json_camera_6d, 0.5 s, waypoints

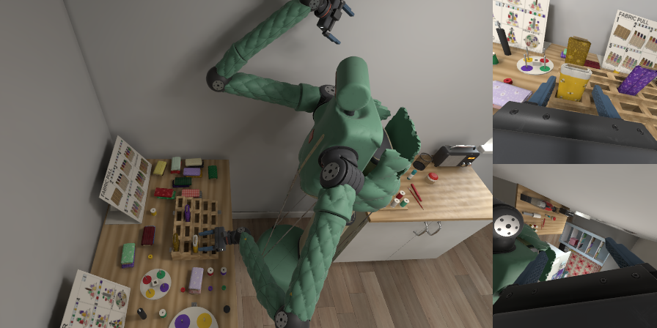R 407 -568 1196, 78 27 57, 42 -89 -16, 110. L -224 384 1419, -99 15 6, -7 -77 64, 70. Base. Camera 1462, 10 -64 -76
{"right": {"position": [0.407, -0.568, 1.196], "rotation": [-0.465, -0.361, 0.808, 0.420, -0.894, -0.158], "gripper": 0.110}, "left": {"position": [-0.224, 0.384, 1.419], "rotation": [-0.144, -0.625, -0.768, -0.074, -0.767, 0.638], "gripper": 0.070}, "base": [0.000, 0.000, 0.000]}

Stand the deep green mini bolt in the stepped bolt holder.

{"right": {"position": [0.407, -0.568, 1.196], "rotation": [-0.465, -0.361, 0.808, 0.420, -0.894, -0.158], "gripper": 0.110}, "left": {"position": [-0.191, 0.295, 1.495], "rotation": [-0.331, -0.755, -0.566, 0.102, -0.625, 0.773], "gripper": 0.070}, "base": [0.000, 0.000, -0.001]}
